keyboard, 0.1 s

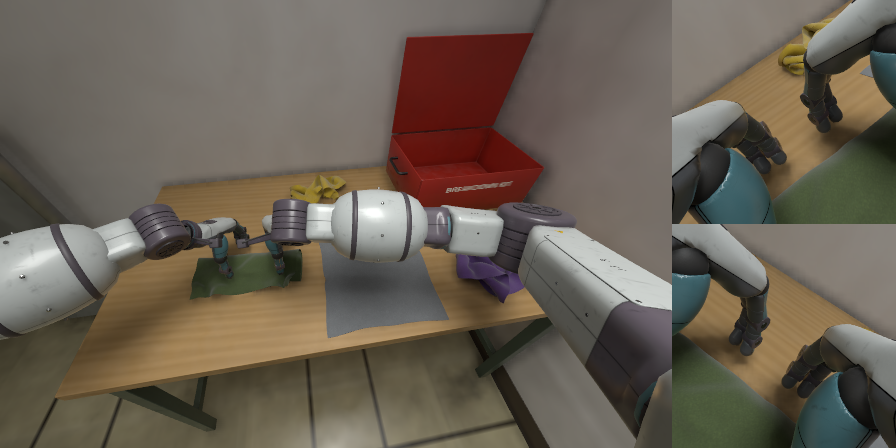R -170 578 463, -12 99 -2, -33 -2 95, 93, tips 21 1 153, 30 115 155, 5 115 155. L -281 579 453, 12 99 0, -8 1 -100, 93, tips 21 -1 153, 30 -115 155, 6 -115 154. Base. Head -12 45. Camera 1421, 0 71 71, 100 0 0

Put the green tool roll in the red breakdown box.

R> f2 x1 L> f2
